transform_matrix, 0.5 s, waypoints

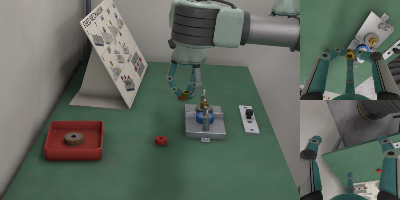R 501 -145 174, 0 0 -100, 0 100 0, 142, tips 0 -82 147, 71 41 147, -71 41 147. L 461 327 109, 0 0 -100, 32 -95 0, 18, tips 0 16 146, 15 -9 145, -15 -8 145. Base. Camera -421 1198 605, 70 -59 -39, -63 -77 3
right matrix: -1.000 0.000 -0.002 0.501 0.000 1.000 -0.001 -0.145 0.002 -0.001 -1.000 0.174; gripper: 0.142; thumb: 0.000 -0.082 0.147; index: 0.071 0.041 0.147; middle: -0.071 0.041 0.147
left matrix: 0.948 0.319 0.003 0.461 0.319 -0.948 0.003 0.327 0.004 -0.002 -1.000 0.109; gripper: 0.018; thumb: 0.000 0.016 0.146; index: 0.015 -0.009 0.145; middle: -0.015 -0.008 0.145
base: 0.000 0.000 0.000

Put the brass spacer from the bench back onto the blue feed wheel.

right matrix: -1.000 0.000 -0.001 0.501 0.000 1.000 0.000 -0.145 0.001 0.000 -1.000 0.174
left matrix: 0.952 0.307 -0.007 0.425 0.307 -0.952 -0.002 0.283 -0.007 0.000 -1.000 0.093; gripper: 0.003; thumb: 0.000 0.005 0.140; index: 0.001 -0.001 0.137; middle: 0.000 0.001 0.137
base: 0.000 0.000 -0.001
